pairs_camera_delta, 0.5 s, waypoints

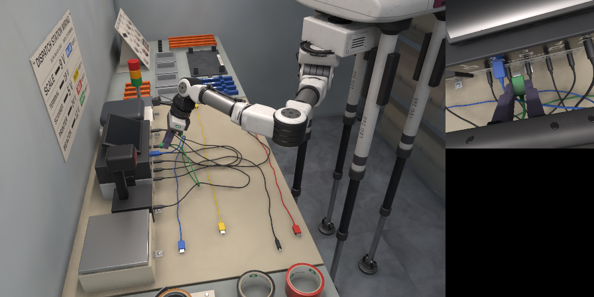R -198 -19 1254, -42 78 46, -16 -56 81, 18. Base. Camera 1649, -2 -82 -57

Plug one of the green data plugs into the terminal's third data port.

position x=-31 y=-1 z=+19 rotation rx=+0.5 ry=-0.1 rz=+0.1 grip=-18
